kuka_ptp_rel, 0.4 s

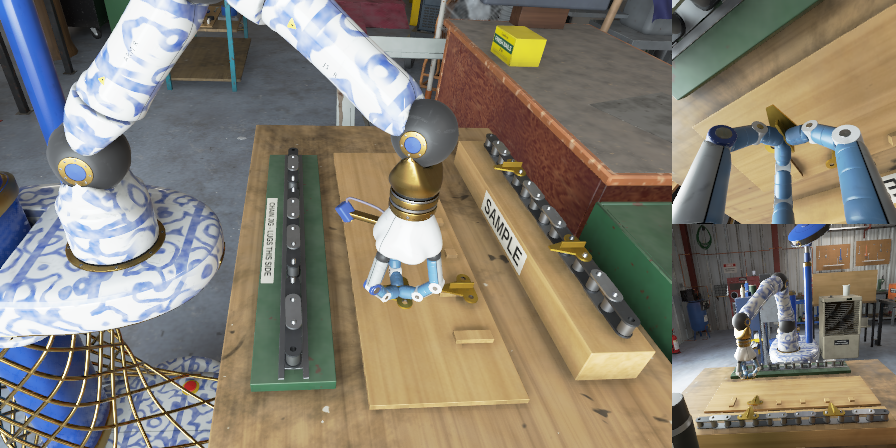R joints 2 31 -26 94 15 57 -64, 519 -172 61, 1 -1 -100, 85 52 1, 2, tips 0 -9 133, 9 5 133, -7 3 132. Torso joints 503. Base. Camera 382 -628 533, 7 79 -60, 100 -5 5

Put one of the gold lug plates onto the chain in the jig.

PTP_REL {A1 -5.37, A2 -15.20, A3 -2.05, A4 21.37, A5 -6.50, A6 -7.93, A7 3.20}
GRIP(0.0)
